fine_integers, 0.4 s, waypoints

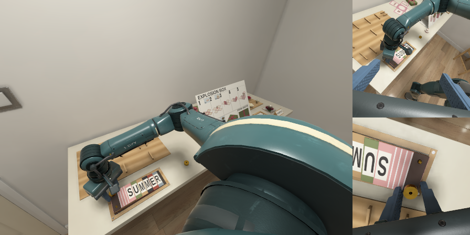R 434 -125 37, -1 0 -100, -18 98 0, 34. L 345 49 337, 3 -79 -61, -98 -15 14, 110. Base. Camera 83 -70 570, 50 -65 -57, -79 -61 0
43396,-12455,3658,2856,-31224,6,3353,34506,4923,33712,18303,-14640,7598,11000,0,0,0

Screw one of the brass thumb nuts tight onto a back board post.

43412,-12455,3676,3419,-31172,10,1753,34505,4938,33738,18303,-14639,7599,11000,17,-18,4
